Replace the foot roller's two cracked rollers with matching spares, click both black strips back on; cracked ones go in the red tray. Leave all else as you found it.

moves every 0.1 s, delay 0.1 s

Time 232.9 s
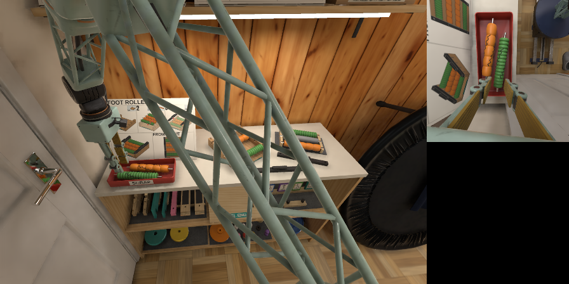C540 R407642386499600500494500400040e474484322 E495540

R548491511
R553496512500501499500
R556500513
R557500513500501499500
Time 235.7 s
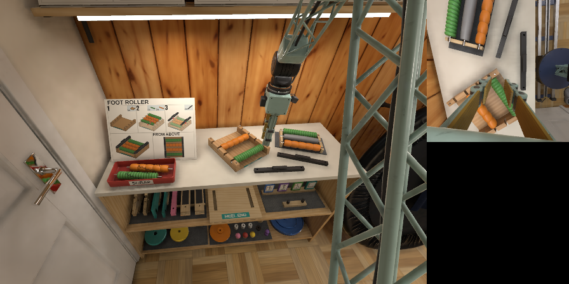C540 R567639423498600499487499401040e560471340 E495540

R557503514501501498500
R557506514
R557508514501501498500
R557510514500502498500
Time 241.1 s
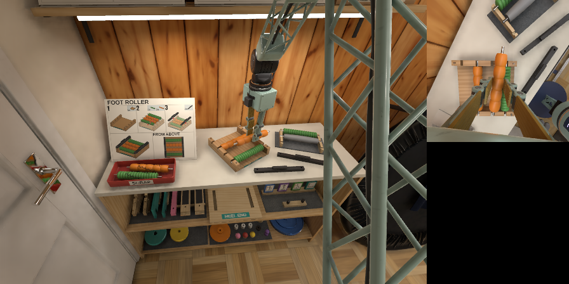C540 R545640428501600499550499413034e547474343 E495540

R483505499500495502500
R491502500500498501500
R497500500500499501500
hold
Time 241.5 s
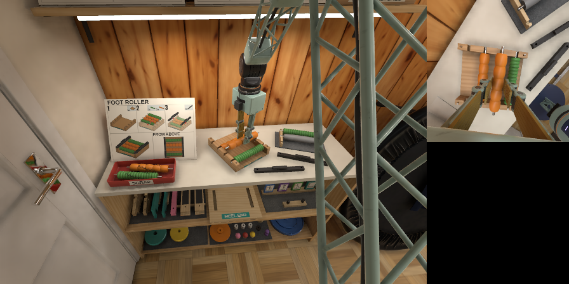C540 R538642427501600499555499417034e545474344 E495540

hold
hold
R500500500
R500502500
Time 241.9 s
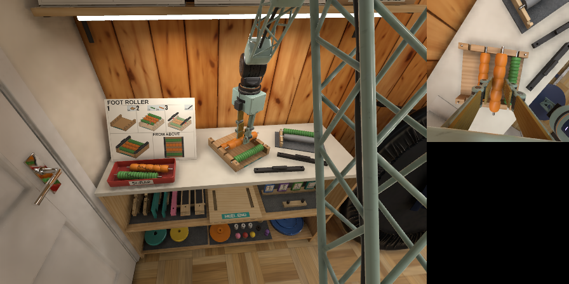C540 R538642427500600500556500417034e545474344 E495540

R500505500
R500509500
R500512500
R500515500501500500500
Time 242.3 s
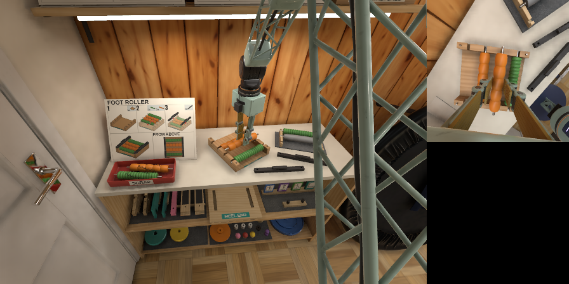C540 R538645427500600499556499417034e545476346 E495540

R500516500
R500515500
R500512500
R500510500
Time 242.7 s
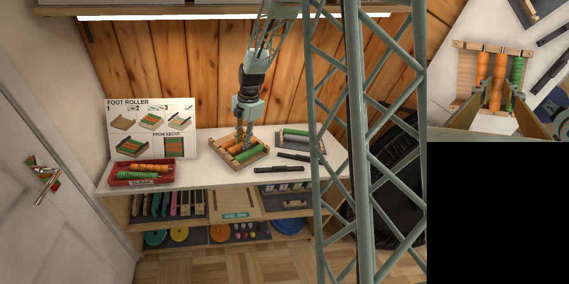C540 R538652427500600500556500417034e544478349 E495540

R500506499
R500503500
R500500500
hold
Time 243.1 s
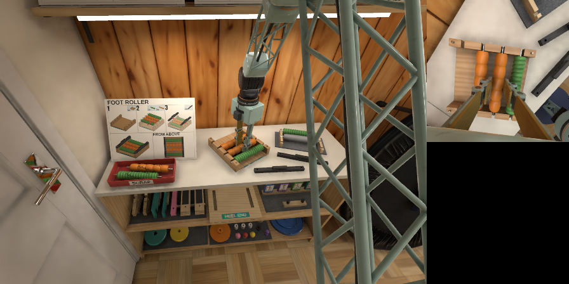C540 R538654427500600500556500417034e544479350 E495540

hold
R500500500500500500510
R500500500500500500505
hold
hold
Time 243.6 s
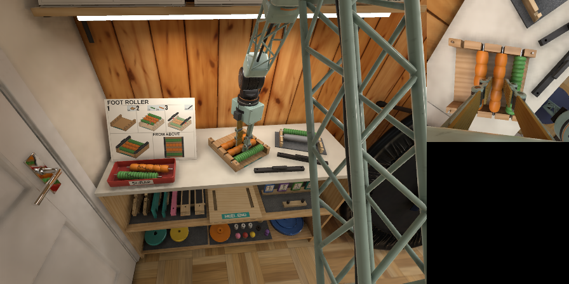C540 R538654427500600500556500417041e544479350 E495540

hold
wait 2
R500498500
R500494500
R500486500
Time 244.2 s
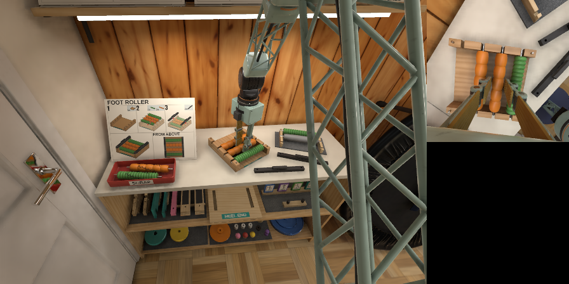C540 R538653427500600500556500417039e544479350 E495540

R501479500
R504474501499501500500
R509473504499503500500
R519480507499505500500
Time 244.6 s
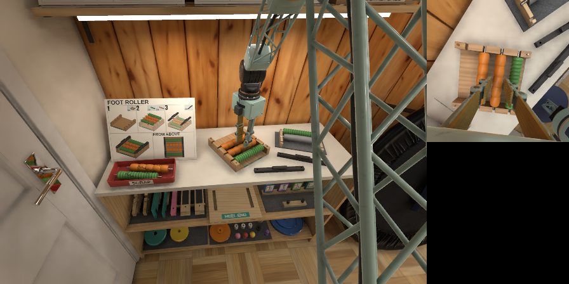C540 R539644427500600500555500416040e546475344 E495540

R529488511500508500500
R540496515500511500500
R546499517500513500500
R550500519500513500500
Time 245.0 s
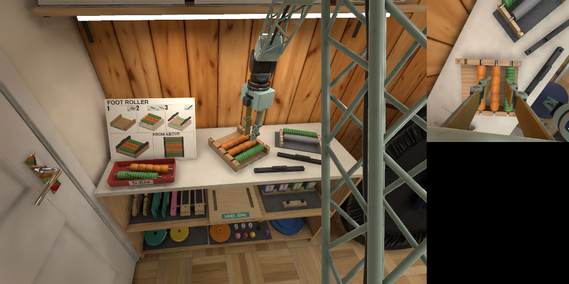C540 R552639432500600500544500410040e554475346 E495540

R551500519500514499500
R551500519500514499500
R551501519500514499500
R552502519500514498500
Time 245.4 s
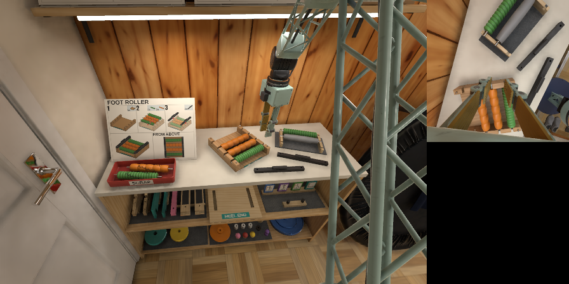C540 R573639440498600499525500403040e566480351 E495540

R552501519501514498500
R551503519501514498500
R551505519501514498500
R551509520501514498500
